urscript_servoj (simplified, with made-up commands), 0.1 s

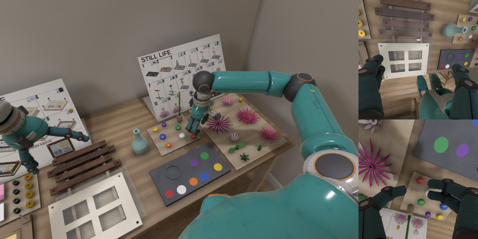R joints 87 62 -62 104 86 -91 -54, 490 -193 84, 0 0 -100, -41 91 0, 36, tips 0 -29 131, 12 24 130, -12 24 130. L joints 102 85 -61 100 -65 93 -47, 479 273 267, 3 -24 -97, -1 -97 24, 126, tips 0 75 145, 12 -74 147, -12 -74 147. Torso joints 436. Base. Camera 46 133 750, 59 -31 -75, -48 -88 -1
right: servoj([1.5123, 1.0880, -1.0893, 1.8208, 1.5004, -1.5828, -0.9379])
right: rq_move(183)
right: set_thumb([0.000, -0.029, 0.131])
right: set_index([0.012, 0.024, 0.130])
right: set_middle([-0.012, 0.024, 0.130])
left: servoj([1.7770, 1.4880, -1.0576, 1.7456, -1.1428, 1.6167, -0.8279])
left: rq_move(0)
left: set_thumb([0.000, 0.075, 0.145])
left: set_index([0.012, -0.074, 0.147])
left: set_middle([-0.012, -0.074, 0.147])
set_torso([0.436])
set_base([0.000, 0.000, 0.0000])

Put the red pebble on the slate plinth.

right: servoj([1.4798, 1.0254, -1.1162, 1.7654, 1.4410, -1.5353, -0.9879])
right: rq_move(184)
right: set_thumb([0.000, -0.027, 0.130])
right: set_index([0.012, 0.026, 0.131])
right: set_middle([-0.012, 0.026, 0.131])
left: servoj([1.7780, 1.4854, -1.0589, 1.7468, -1.1457, 1.6179, -0.8235])
